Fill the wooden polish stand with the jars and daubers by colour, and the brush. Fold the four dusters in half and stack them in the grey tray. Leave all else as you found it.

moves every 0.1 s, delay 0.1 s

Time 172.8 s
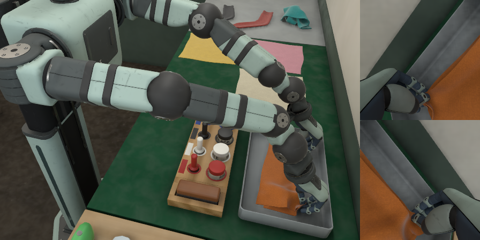C540 R574656363487599504595514471000t513541601i518549606m503547605r490542602e491577369 L588656408487599504405487529000t516459602i518449607m503461603r490462602e515577451

hold
hold
R499499500i498475487 L499499502t503469478m501507496
R500499500t503522487i498480491m500491496r500501500 L500499501t501476486i498525489m501504498r500498500
R501499500t501502498i499493497m500499499r500507500 L501499501t498495497i499511495m500496500r500493500
R501499499t499491502i499498499m500501500r500506500 L502499500t496506502i499506498m499494502
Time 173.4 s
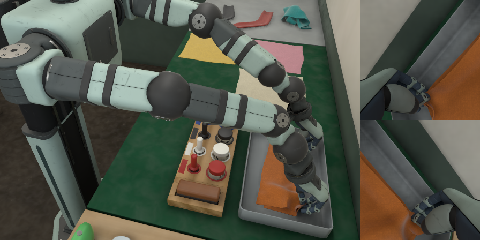C540 R574655363487599504595514471000t514541601i519549606m503547605r490542602e491577369 L588656408487599504405487528000t516460602i518449607m504461603r490461602e515577451

R502499499t499486503i498503499m501505500r500508500 L503499500t496512502i499502498m500490502r500493499
R502499499t499481503i499507499m501509500r500508500 L503498500t495517502i499499498m500485502r500492500
R502498499t500482501i499512500m500511500r500509500 L503498501t495521501i499494498m500481502r500492500
R501497499t500490500i500508500r500509500 L501497500500500500500t498515500i500490499r500488501
R500495501t500497500i500504501 L499495500t500506500i500493501m500490500r500491500
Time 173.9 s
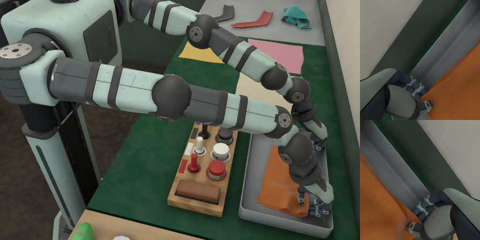C540 R577655362487599504595514471019t512523605i517554605m504555605r490553602e492583375 L591656407487599504405486528015t512475604i517448605m504447605r490450602e513585450

R498494501r500503500 L498494501t501500500m500494500
R497493500 L498492503t501498500m500497500e502493501
R496491500e500492496 L497491503m500499500e503488501
R495488500e500487493 L496488503m500503500
R494485500e501486493 L495485502m500504500
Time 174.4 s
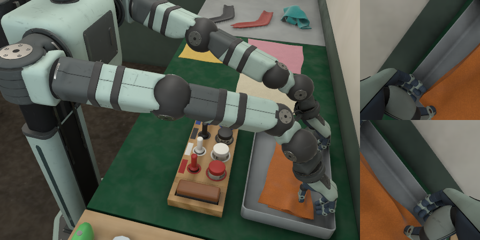C540 R578653362487599504595514471026t512520605i517559606m503559605r489559602e492583376 L592654407487599504405486528029t512481604i517441606m503436605r490441602e513585449

R493483502e499482491 L493481503m500504500
R491480502 L491479504
R486479503500500498500 L487478506499499498500
R481479504499500496500 L482479506499500496500
R477480506498500495500 L477480506499500495500
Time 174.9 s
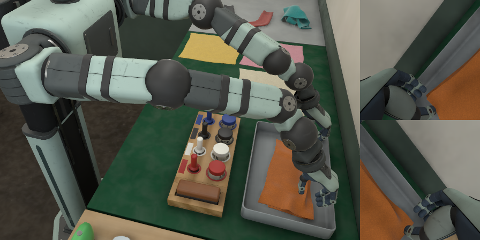C540 R575644362488599504595513471026t512520605i517559606m503559605r489559602e491569367 L589645408488599503405488528027t512480604i517441606m503441605r490441602e515567452

R475483508498500495500t500499500i500502500m500501501r500501500 L475483507499500495500t500502500i500498500m500498500r500498500
R476485508499500495500t500495500i500505500m500505501r500505500 L476485508498500495500t500505500i500494500m500495500r500494500
R478485508499500495500t500492500i500508500m500508500r500508500 L477486507498500495500t500508500i500491500m500492500r500491500
R480486507499500496500t500492500i500507500r500508500 L480486506499500496500m500493500
R482488506499499496500 L482487505499500496500
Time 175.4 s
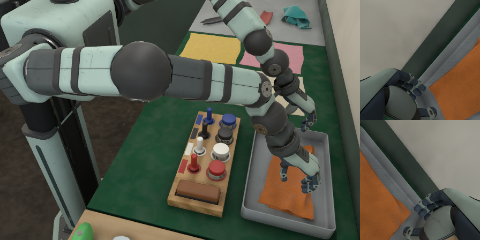C540 R563634366499600500596501471037t512515605i517564606m503565605r489565602e481552352 L577635411499600500404499528038t512486604i517435606m503435605r490435602e512544461

R484490505499500497500m500502500 L485490505499500497500
R487492504499500498500 L487492504499500498500
R491494503500500498500 L491494503500500498500
R494496502 L494496503
L496498502
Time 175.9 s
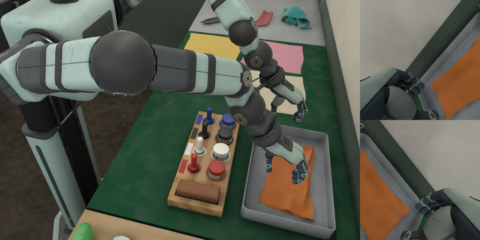C540 R557630368504600499596496471044t512511605i517567606m503568605r489568602e477548349 L571631413504600499404504528043t512488604i517432606m503432605r490432602e510539463

hold
R499499501499500500500
hold
hold
hold
